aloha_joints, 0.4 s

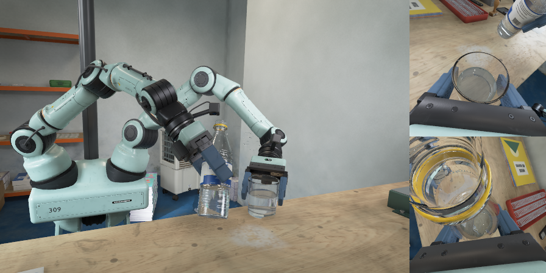R joints -70 64 -63 66 59 40 91, 489 241 130, 50 45 -74, 85 -11 51, 65. L joints 37 26 -6 88 63 64 54, 431 395 51, 63 -58 -51, -67 -74 2, 82. Torso joints 286. Camera 999 -12 313, -91 39 -16, 39 92 3
[0.653, 0.449, -0.109, 1.542, 1.096, 1.115, 0.950, 0.87, -1.227, 1.109, -1.099, 1.158, 1.022, 0.699, 1.591, 0.69, 0.286]

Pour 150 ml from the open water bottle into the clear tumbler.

[0.653, 0.449, -0.109, 1.541, 1.095, 1.116, 0.953, 0.78, -1.148, 0.831, -0.976, 1.464, 1.087, 0.879, 1.412, 0.61, 0.286]
